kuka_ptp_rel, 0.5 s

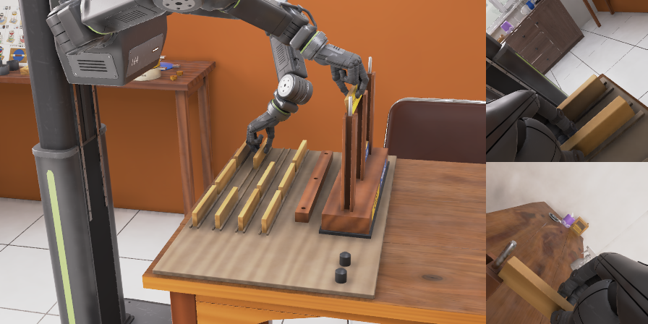R joints 115 22 -125 98 51 -54 97, 630 -65 1057, 26 0 -97, 97 -1 26, 6, tips 13 29 104, 20 47 105, 5 47 105, -8 35 48, -18 34 43. L joints 82 39 -123 98 112 -74 -129, 349 195 808, 0 0 -100, 100 3 0, 8, tips 13 -27 105, 20 -48 106, 5 -48 106, -9 -34 55, -18 -32 50. Torso joints 753. Base. Camera 828 -1475 1479, -28 88 -38, 96 29 -3

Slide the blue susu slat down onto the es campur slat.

R: PTP_REL {A1 -4.00, A2 -3.45, A3 1.61, A4 -13.18, A5 21.01, A6 2.27, A7 -19.56}
R: GRIP(0.0)
L: PTP_REL {A1 3.96, A2 1.92, A3 -0.37, A4 4.72, A5 1.29, A6 -1.16, A7 2.13}
L: GRIP(0.0)
L: SET_thumb({thumb_x 1.9, thumb_y -15.3, thumb_z -6.7})
L: SET_index({index_x -1.9, index_y 4.8, index_z -2.7})
L: SET_middle({middle_x -0.7, middle_y 4.7, middle_z -3.9})
L: SET_ring({ring_x 0.1, ring_y 0.4, ring_z -3.0})
L: SET_little({little_x 0.5, little_y -0.5, little_z -1.6})
